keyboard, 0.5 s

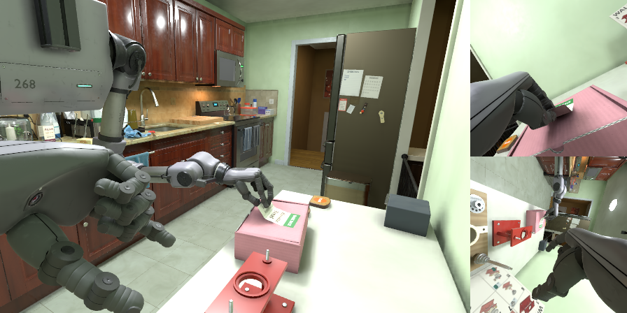R -71 139 194, 85 53 -5, 6 0 100, 52, tips 15 1 125, 25 91 126, 5 43 74, -11 40 66, -27 38 59. L 89 294 657, 59 77 -26, -75 64 18, 0, tips 14 -36 124, 20 -47 124, 5 -51 124, -12 -42 57, -28 -39 52. Base. Camera 404, 0 24 97, 100 -2 0

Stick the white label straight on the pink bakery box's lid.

L> d27 r24 s14
